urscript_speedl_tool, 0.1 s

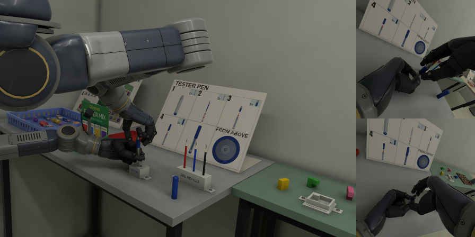R -102 277 892, -1 98 21, 91 -8 41, 24, tips 14 28 124, 24 67 125, 6 67 125, -10 40 66, -22 39 60. L -89 330 889, 79 26 -55, -57 0 -82, 0, tips 17 -42 121, 18 -49 123, 6 -45 63, -10 -43 56, -22 -42 51. Base. Camera 1248, 2 22 98, 100 -8 0

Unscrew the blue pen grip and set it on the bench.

speedl(in_tool([0.007, 0.001, -0.001, -0.04, -0.62, 0.22]), a=5) # right
rq_move(191) # right
set_thumb([0.000, 0.000, 0.000]) # right
set_index([0.000, 0.000, 0.000]) # right
set_middle([0.000, 0.000, 0.000]) # right
set_ring([0.000, 0.000, 0.000]) # right
set_little([0.000, 0.000, 0.000]) # right
speedl(in_tool([0.000, 0.000, 0.000, 0.00, 0.00, 0.00]), a=5) # left
rq_move(255) # left
set_thumb([0.000, 0.000, 0.000]) # left
set_index([0.000, 0.000, 0.000]) # left
set_middle([0.000, 0.000, 0.000]) # left
set_ring([0.000, 0.000, 0.000]) # left
set_little([0.000, 0.000, 0.000]) # left
set_base([0.000, 0.000, 0.00])
